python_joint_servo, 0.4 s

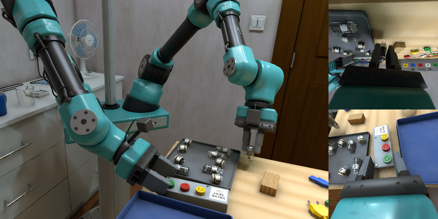R joints 1 48 89 96 29 -139, 745 -88 923, 64 65 -41, 72 -70 0, 49. L joints -8 43 88 -4 31 -51, 740 163 946, 31 -33 -89, 84 54 10, 18. Camera 1161 -317 1253, -84 43 -34, 45 89 4
right.servo_j([0.018, 0.835, 1.557, 1.668, 0.507, -2.430])
right.gripper.move(0.049)
left.servo_j([-0.139, 0.751, 1.543, -0.073, 0.533, -0.885])
left.gripper.move(0.018)

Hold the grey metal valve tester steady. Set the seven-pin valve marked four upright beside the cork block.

right.gripper.move(0.039)
left.servo_j([-0.073, 0.771, 1.515, 0.193, 0.435, -0.954])
left.gripper.move(0.000)
